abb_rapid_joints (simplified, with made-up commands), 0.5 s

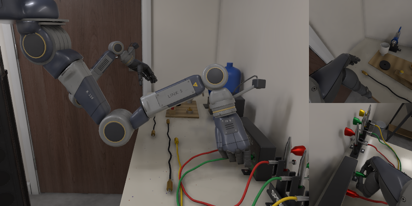R joints 34 44 -7 71 -15 -97 95, 531 -523 844, 45 9 -89, -44 -84 -31, 1, tips 17 36 105, 18 58 107, 6 45 63, -10 43 56, -22 42 50. L joints 7 27 -1 108 8 -90 35, 550 200 918, 22 -42 -88, -88 -47 0, 96, tips 15 12 123, 21 -106 124, 4 -106 125, -13 -107 122, -28 -104 102. Torso joints 522. Base. Camera 79 -946 1179, 39 87 -29, 91 -41 0
T_ROB_R: MoveAbsJ [33.9,44.1,-6.8,71.3,-15.4,-97.4,94.8], v10, fine, tool0;
T_ROB_R: g_MoveTo 1.0;
T_ROB_R: Set_thumb [17.0,35.5,105.2];
T_ROB_R: Set_index [18.5,57.9,107.0];
T_ROB_R: Set_middle [6.4,45.1,62.8];
T_ROB_R: Set_ring [-9.9,42.9,55.6];
T_ROB_R: Set_little [-22.4,41.9,50.4];
T_ROB_L: MoveAbsJ [7.1,27.4,-0.8,107.7,7.8,-90.3,34.7], v10, fine, tool0;
T_ROB_L: g_MoveTo 96.0;
T_ROB_L: Set_thumb [15.0,12.0,123.1];
T_ROB_L: Set_index [21.1,-105.6,124.2];
T_ROB_L: Set_middle [4.0,-106.2,125.3];
T_ROB_L: Set_ring [-12.6,-106.9,121.5];
T_ROB_L: Set_little [-28.2,-104.4,102.2];
Set_torso [522.0];
Set_base [0.0,0.0,0.0];

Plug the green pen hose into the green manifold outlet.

T_ROB_R: MoveAbsJ [34.5,45.1,-8.4,69.6,-14.3,-96.5,96.1], v20, fine, tool0;
T_ROB_R: g_MoveTo 0.0;
T_ROB_R: Set_thumb [22.3,62.6,85.5];
T_ROB_R: Set_index [25.5,30.3,83.4];
T_ROB_R: Set_middle [6.5,45.1,62.9];
T_ROB_R: Set_ring [-10.0,42.8,55.4];
T_ROB_R: Set_little [-21.5,41.5,49.7];
T_ROB_L: MoveAbsJ [7.0,27.5,-0.8,107.5,7.8,-90.2,34.8], v10, fine, tool0;
Set_base [0.0,-0.1,0.0];
